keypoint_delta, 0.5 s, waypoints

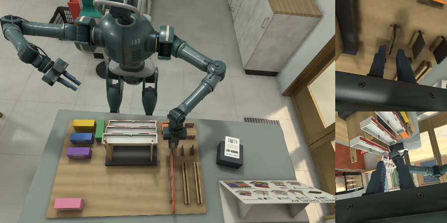R -341 761 606, 76 62 -21, 27 0 96, 22. L 115 1001 440, 1 97 -26, 100 0 4, 20. Base. Camera 1086, 7 84 54, 100 -9 0

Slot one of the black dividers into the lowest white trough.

R500500500 L501530501500500497500500497 B500500500
